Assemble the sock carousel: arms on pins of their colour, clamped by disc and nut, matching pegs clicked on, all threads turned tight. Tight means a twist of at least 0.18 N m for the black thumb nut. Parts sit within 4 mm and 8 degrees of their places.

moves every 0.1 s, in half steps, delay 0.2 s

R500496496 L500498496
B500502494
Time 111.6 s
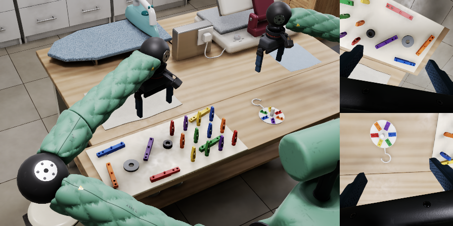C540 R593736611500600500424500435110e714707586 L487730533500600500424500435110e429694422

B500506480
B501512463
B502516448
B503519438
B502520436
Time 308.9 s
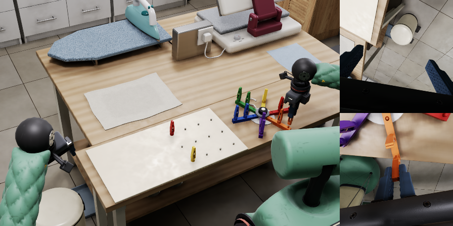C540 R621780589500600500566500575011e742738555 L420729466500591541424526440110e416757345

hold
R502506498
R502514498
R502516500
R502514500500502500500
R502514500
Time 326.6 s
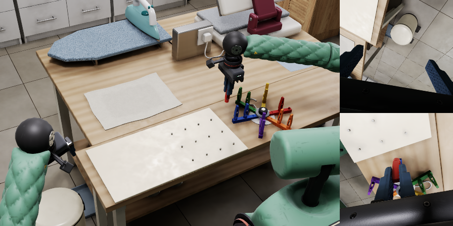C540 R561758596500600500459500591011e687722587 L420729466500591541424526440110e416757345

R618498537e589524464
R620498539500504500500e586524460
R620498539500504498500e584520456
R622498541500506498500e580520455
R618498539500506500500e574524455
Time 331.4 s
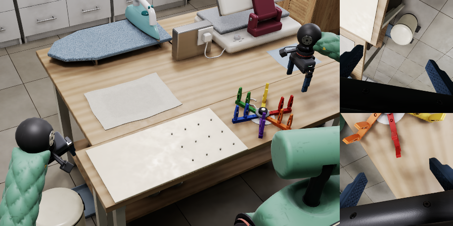C540 R627754616500600500469500595110e736732559 L420729466500591541424526440110e416757345

R518494451
R511510472
hold
hold
hold
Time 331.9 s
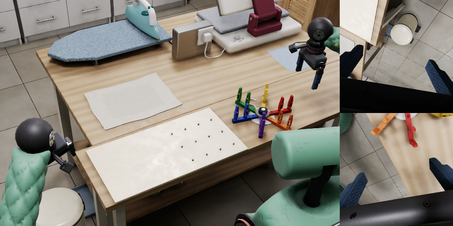C540 R631748605500600500469499595110e740732555 L421729466499591541424526440110e416757345

hold
hold
hold
hold
hold
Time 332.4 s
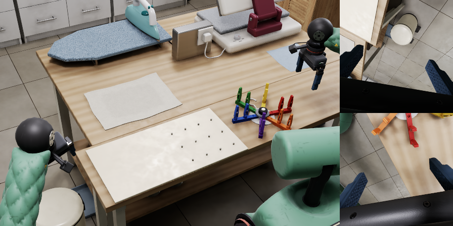C540 R631748605500600500469500595110e740732555 L420729466500591541424526440110e416757345

hold
hold
hold
hold
hold
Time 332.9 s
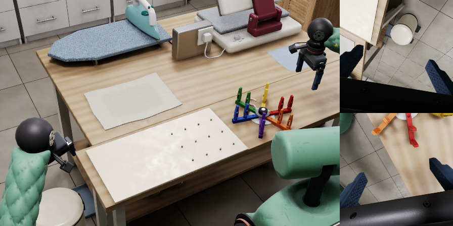C540 R631748605500600500469500595110e740732555 L420729466500591541424526440110e416757345

done
